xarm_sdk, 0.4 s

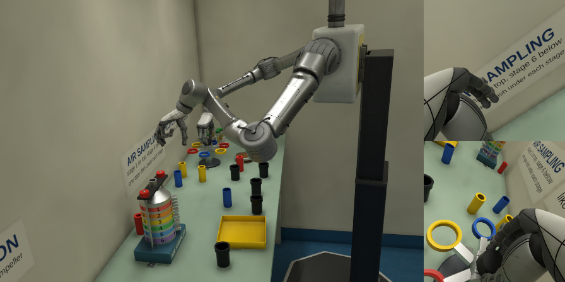R 696 -51 954, 0 -1 -100, 10 99 -1, 30, tips 15 27 134, 26 74 136, 7 74 135, -11 44 64. L 600 416 1122, 0 0 -100, -97 -24 0, 72, tips 11 -7 134, 26 -95 135, 7 -95 135, -11 -43 71. Base. Camera -152 1537 1589, 43 -84 -33, -90 -43 -8
right.set_servo_cartesian([695.6, -50.9, 953.8, -179.3, 0.1, 174.1])
right.set_gripper_position(250)
right.move_thumb(14.7, 27.0, 133.9)
right.move_index(25.8, 73.9, 135.5)
right.move_middle(6.7, 73.5, 135.1)
right.move_ring(-10.7, 43.8, 64.0)
left.set_servo_cartesian([600.3, 415.8, 1121.9, 179.9, -0.1, -76.0])
left.set_gripper_position(591)
left.move_thumb(11.4, -6.5, 133.9)
left.move_index(25.7, -94.8, 135.2)
left.move_middle(6.8, -94.9, 135.3)
left.move_ring(-10.7, -43.3, 71.2)
base.move(0.0, 0.0, 0.0)

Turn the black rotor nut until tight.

right.set_servo_cartesian([694.0, -50.5, 953.5, -179.9, 0.2, 139.6])
right.set_gripper_position(125)
right.move_thumb(15.7, 49.2, 127.9)
right.move_index(23.8, 60.8, 131.5)
right.move_middle(6.0, 62.2, 130.9)
right.move_ring(-10.7, 44.8, 61.0)
left.set_servo_cartesian([600.6, 416.7, 1121.5, 179.9, -0.1, -76.0])
left.set_gripper_position(592)
left.move_thumb(11.8, -6.4, 134.0)
left.move_index(25.7, -94.9, 135.2)
left.move_middle(6.7, -95.0, 135.3)
left.move_ring(-10.8, -43.9, 71.1)
